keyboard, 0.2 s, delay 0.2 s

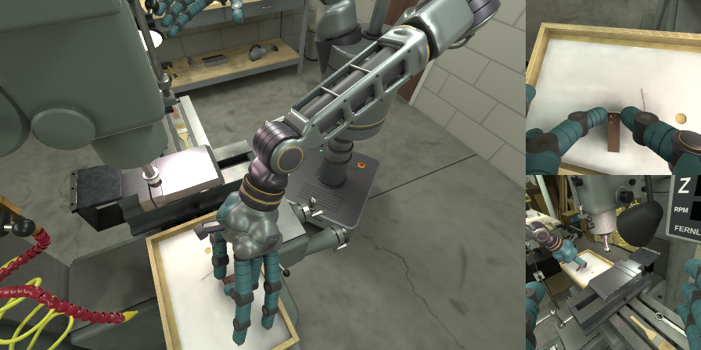R -188 305 849, -23 28 -93, -95 13 27, 202, tips 0 -119 232, 37 116 235, 0 116 235, -37 116 235. L -97 633 204, -35 86 -38, -56 13 81, 18, tips 0 25 232, 37 -124 232, 0 -21 235, -37 -125 232. Camera 1671, -1 77 63, 100 2 0

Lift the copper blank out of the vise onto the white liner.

L> z8 index 0 -20 -11 middle 0 -2 0 ring 0 -20 -11
